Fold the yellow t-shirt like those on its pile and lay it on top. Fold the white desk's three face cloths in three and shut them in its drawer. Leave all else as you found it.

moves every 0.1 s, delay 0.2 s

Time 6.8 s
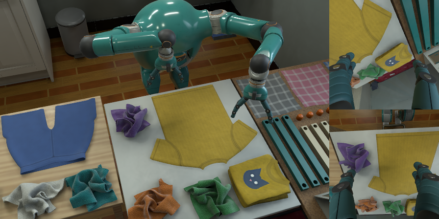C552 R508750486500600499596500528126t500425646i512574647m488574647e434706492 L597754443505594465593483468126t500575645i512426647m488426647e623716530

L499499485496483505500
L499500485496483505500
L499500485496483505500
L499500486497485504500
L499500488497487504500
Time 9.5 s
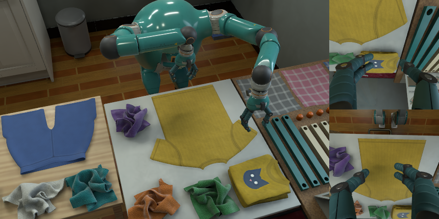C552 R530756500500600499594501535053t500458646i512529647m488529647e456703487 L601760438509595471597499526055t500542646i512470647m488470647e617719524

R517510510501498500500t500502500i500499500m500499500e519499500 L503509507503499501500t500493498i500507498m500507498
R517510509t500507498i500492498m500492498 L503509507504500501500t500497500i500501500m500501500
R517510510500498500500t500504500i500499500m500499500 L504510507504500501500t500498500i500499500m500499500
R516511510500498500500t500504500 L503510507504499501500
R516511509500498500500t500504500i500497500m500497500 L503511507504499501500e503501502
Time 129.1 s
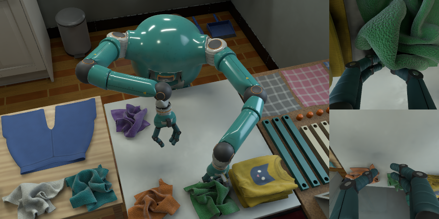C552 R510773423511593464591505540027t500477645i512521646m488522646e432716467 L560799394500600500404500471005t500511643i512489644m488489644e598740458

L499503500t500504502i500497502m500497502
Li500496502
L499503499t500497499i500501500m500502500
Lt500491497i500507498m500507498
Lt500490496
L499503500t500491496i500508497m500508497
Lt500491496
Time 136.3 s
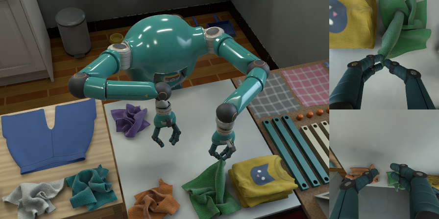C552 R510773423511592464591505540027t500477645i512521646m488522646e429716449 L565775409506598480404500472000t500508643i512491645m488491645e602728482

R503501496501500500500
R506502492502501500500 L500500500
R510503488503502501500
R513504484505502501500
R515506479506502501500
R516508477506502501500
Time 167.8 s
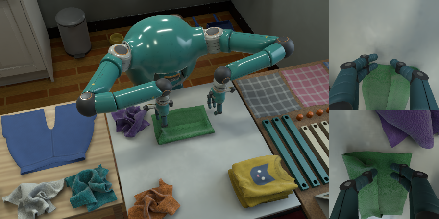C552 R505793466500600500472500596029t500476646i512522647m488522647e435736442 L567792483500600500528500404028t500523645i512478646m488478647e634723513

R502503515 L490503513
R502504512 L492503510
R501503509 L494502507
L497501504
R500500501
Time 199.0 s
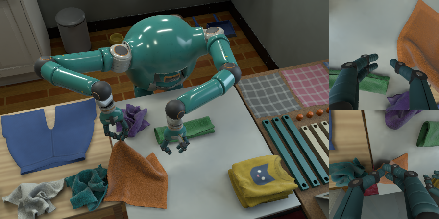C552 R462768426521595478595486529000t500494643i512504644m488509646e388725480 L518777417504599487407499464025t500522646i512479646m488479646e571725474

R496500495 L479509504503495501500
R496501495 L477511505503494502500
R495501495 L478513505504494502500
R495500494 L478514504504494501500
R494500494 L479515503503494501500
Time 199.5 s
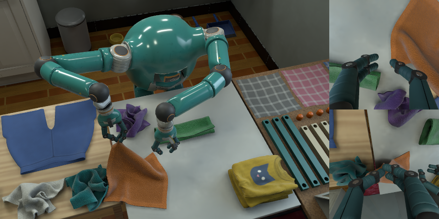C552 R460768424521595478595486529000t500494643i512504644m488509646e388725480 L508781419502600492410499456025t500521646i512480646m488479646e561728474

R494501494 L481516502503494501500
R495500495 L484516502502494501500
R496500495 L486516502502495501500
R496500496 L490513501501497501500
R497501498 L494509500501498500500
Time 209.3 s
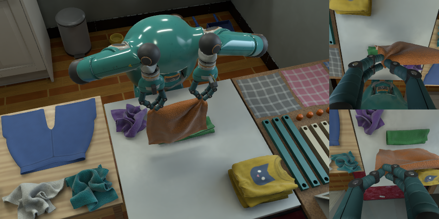C552 R497724432505600492596498527000t500494643i512504644m488509646e432703455 L544724446500600490404497472000t500509643i512492645m488491645e596701491

R525500511500500501500 L525500511e521497515
R527500511 L526500510501500500500t500489495m500509496
R527500511501500501500 L526500510501500499500
R524500510 L524500510501500499500
R521499508 L521500509
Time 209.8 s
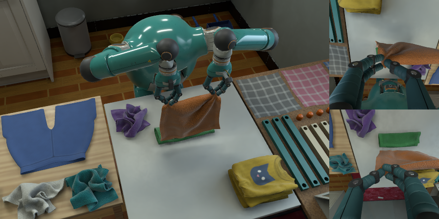C552 R513724439503600493596499527000t500494644i512504644m488509646e446699454 L559724453500600492404498472000t500508643i512492645m488492646e610701501

R516499506500500500500 L516500506501500500500
R511500505 L511500504
R505500502 L505500502
hold
R500500500
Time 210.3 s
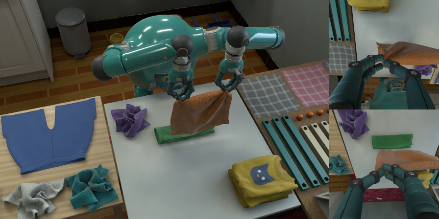C552 R521724443502600493596500527000t500494644i512504644m488509646e453698454 L567724457501600493404499472000t500508643i512492645m488492646e615702504

hold
hold
hold
hold
hold
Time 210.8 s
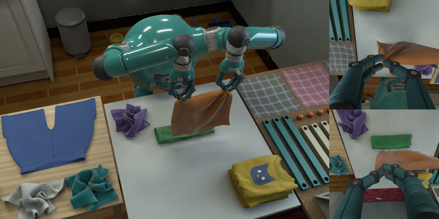C552 R522724444502600493596499527000t500494644i512504644m488509646e453698454 L568724457501600493404499472000t500508643i512492645m488492646e615702504

hold
hold
hold
hold
hold
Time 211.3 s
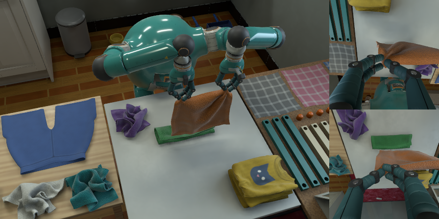C552 R522724444502600493596499527000t500494644i512504644m488509646e453698454 L568724457501600493404499472000t500508643i512492645m488492646e615702504

hold
hold
hold
hold
hold
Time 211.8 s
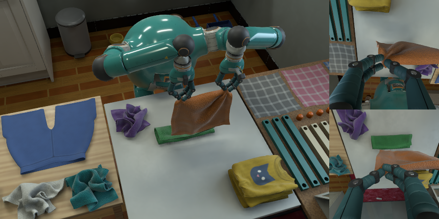C552 R522724444502600493596499527000t500494644i512504644m488509646e453698454 L568724457501600493404499472000t500508643i512492645m488492646e615702504

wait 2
B494500500
B481500500
B465500500
B453500499
B447500499
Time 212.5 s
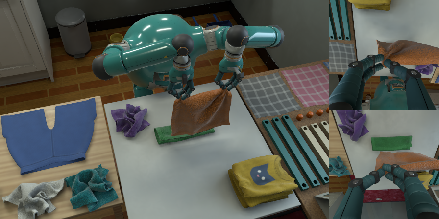C552 R520725450502600494596500527000t500494644i512504644m488509646e451698462 L566725463501600494404499472000t500508643i512492645m488492646e613702512

B449500499
B457500500
B470500500
B486500500
hold
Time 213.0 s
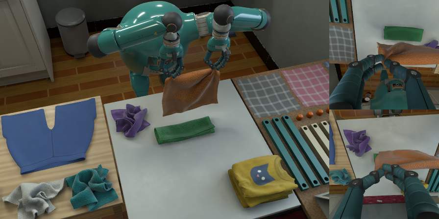C552 R513724474503600493596499527000t500494644i512504644m488509646e444698483 L558724488501600493404499472000t500508643i512492645m488492646e607702532

hold
hold
hold
hold
hold
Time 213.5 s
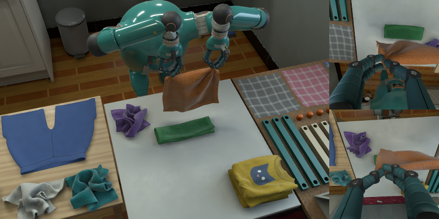C552 R512724475502600493596499527000t500494644i512504644m488509646e443698486 L558724489501600493404499472000t500508643i512492645m488492646e606702536

hold
hold
hold
hold
hold
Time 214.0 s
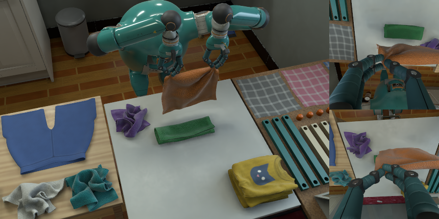C552 R512724475502600493596499527000t500494644i512504644m488509646e443698486 L558724489501600493404499472000t500508643i512492645m488492646e606702536

hold
hold
hold
hold
hold
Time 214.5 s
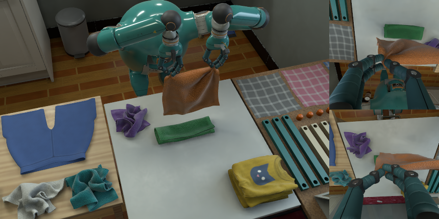C552 R512724475502600493596499527000t500494644i512504644m488509646e443698486 L558724489501600493404499472000t500508643i512492645m488492646e606702536

hold
hold
hold
hold
hold
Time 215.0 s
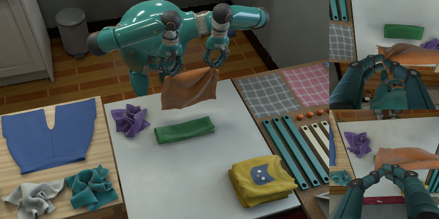C552 R512724475502600493596499527000t500494644i512504644m488509646e443698486 L558724489501600493404499472000t500508643i512492645m488492646e606702536

hold
hold
hold
hold
hold
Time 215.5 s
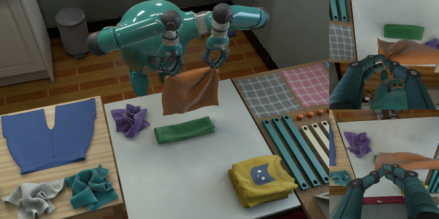C552 R512724475502600493596499527000t500494644i512504644m488509646e443698486 L558724489501600493404499472000t500508643i512492645m488492646e606702536

hold
hold
hold
hold
hold
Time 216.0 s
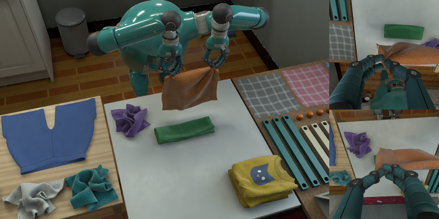C552 R512724475502600493596499527000t500494644i512504644m488509646e443698486 L558724489501600493404499472000t500508643i512492645m488492646e606702536

hold
hold
hold
hold
hold
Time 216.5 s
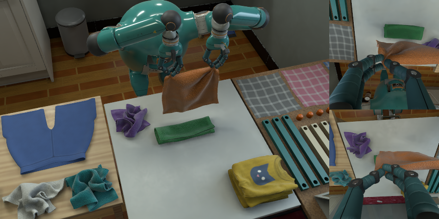C552 R512724475502600493596499527000t500494644i512504644m488509646e443698486 L558724489501600493404499472000t500508643i512492645m488492646e606702536

hold
hold
hold
hold
hold
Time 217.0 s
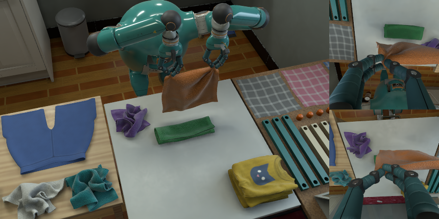C552 R512724475502600493596499527000t500494644i512504644m488509646e443698486 L558724489501600493404499472000t500508643i512492645m488492646e606702536

hold
hold
R503500503 L503500503
R506500506 L506500506
R510500510 L511500509
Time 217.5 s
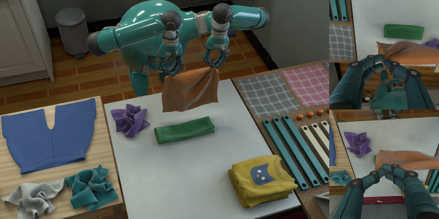C552 R512724475502600493596499527000t500494644i512504644m488509646e443698486 L558724489501600493404499472000t500508643i512492645m488492646e606702536

R513500512 L514500512
R516500515 L516501515
R517500517 L517501517
R517501519 L517502518
R516501519 L517502519e515501519
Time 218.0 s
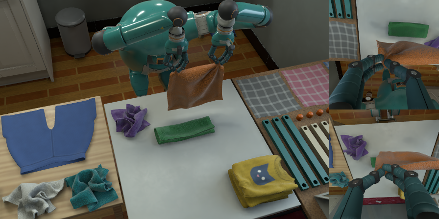C552 R519724482502600493596500527000t500494644i512504644m488509646e448697487 L565725495501600493404499472000t500508643i512492645m488492646e612704541

R514501519 L516502519501500499500e514500521
R513501519 L514502519e512501519
R512502519 L512503519e512503518
R511502520 L511503519e512503519
R509501520 L510503520
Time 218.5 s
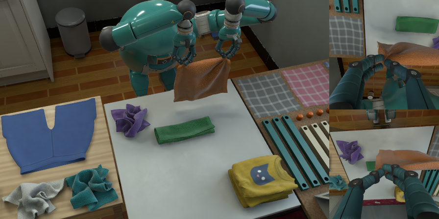C552 R527725493502600493596499527000t500494644i512504644m488509646e455695489 L573726506502600493404500472000t500508643i512492645m488492646e619705551

R508501520500500501500 L508503520
R506503521501500501500e507494506 L506504521
R505504523 L506505523501501500500
R504504526501500500500 L505505526
R504506527 L505507527502500500500
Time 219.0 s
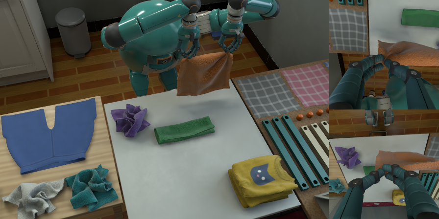C552 R531726504502600494596500527000t500494644i512504644m488509646e460692492 L577728518502600493404500472000t500508643i512492645m488492646e625707561

R505507527501500500500 L505508527
R505508526502500500500 L505509526
R504509522 L505510522501500501500
R503510518e505498504 L504511518502500501500
R502512511501500501500e503499502 L503512511
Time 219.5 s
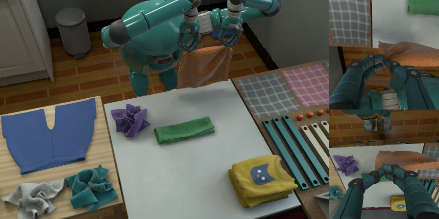C552 R533730520502600496596500527000t500494644i512504644m488509646e465691495 L580733533501600495404500473000t500508643i512492645m488492646e630712574

R502513503502500501500 L503514503502500500500
R503517494503500500500 L503518495503500500500
R503521487503500500500 L503520488503500501500
R503521485 L503519485
R504518485501500500500 L504518485
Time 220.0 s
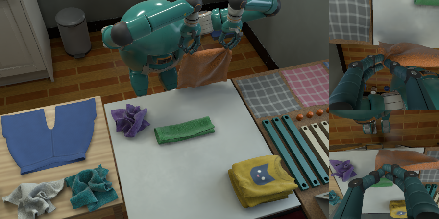C552 R534738521501600499596500527000t500494644i512504644m488509646e466692494 L581741535501600499404500473000t500508643i512492645m488492646e632715577

R504516484 L504517485500500501500
R504516483500500499500 L504515484
R504515482 L504514482500500501500e500501497
R504514481500500499500e497508494 L504513481499500501500
R504514482e497508494 L505512481499500501500
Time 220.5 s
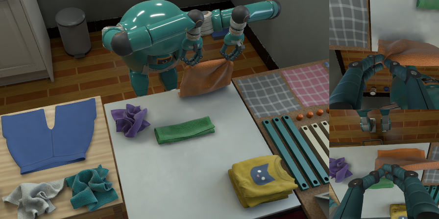C552 R537748512501600500596499528000t500494644i512504644m488509646e466701487 L584751525498600501404499473000t500508643i512492645m488492646e633717575

R505514482500500499500e498510493 L505513482
R505515482e499511493 L504514482499500501500
R504515482500500499500e499510494 L504514482
R504515483500500498500e499510494 L505514483499500501500
R505515483e499511494 L505514483
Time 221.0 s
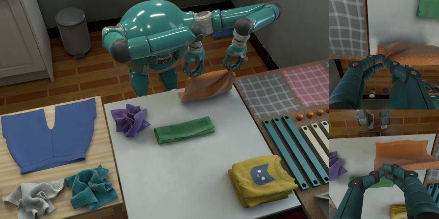C552 R540756502503600501596497528000t500494644i512504644m488509646e465706484 L586758515497600499404497473000t500508643i512492645m488492646e633719571

R504516483e500511494 L504515483500500501500
R504516483500500499500e501510495 L504515483500500501500
R504516483 L504515484499500501500
R504516484500500499500 L504515484
R504516484 L504515484500500501500
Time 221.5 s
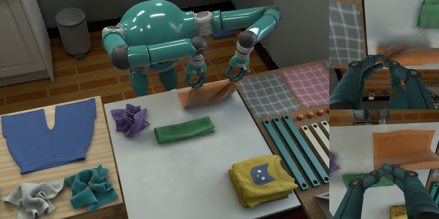C552 R542764493505600501596495528000t500494644i512504644m488509646e465711481 L589766506495600499404495473000t500508643i512492645m488492646e633720568

R504516484500500499500 L504515484
R504514485 L503514486499500501500
R503513487500500499500 L503512487
R502510491 L503509491
R502507494 L501506494
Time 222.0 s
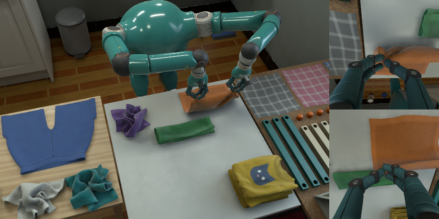C552 R544773485506600502596494528000t500494644i512504644m488509646e466717479 L591774498494600499404493473000t500508644i512492645m488492646e632723563

R501503497 L500503497
hold
hold
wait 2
R500502500 L501502499
R500505499501500500500 L501505499
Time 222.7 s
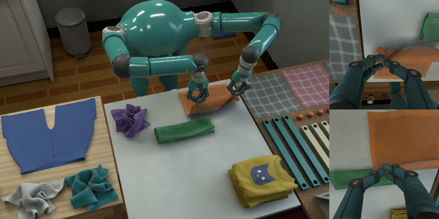C552 R545775482507600501596493528000t500494644i512504644m488509646e466719478 L592776496494600498404493473000t500508644i512492645m488492646e632724561

R500509499 L501508499
R500512499 L500510498
R499514499500501500500e499505498 L500512499500499501500
R499514500e499502499 L500513500
R499514502 L500512502
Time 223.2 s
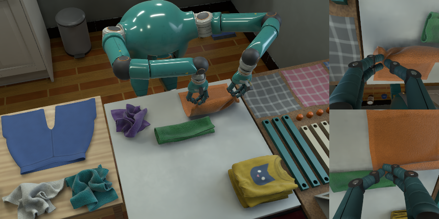C552 R545779482507600502596493528000t500494644i512504644m488509646e466721477 L592779495494600498404493473000t500508644i512492645m488492646e632725561

R499514504 L499512504
R498513507 L499512507
R497512510 L498511509
R496511511 L498510511
R496510512 L498510512
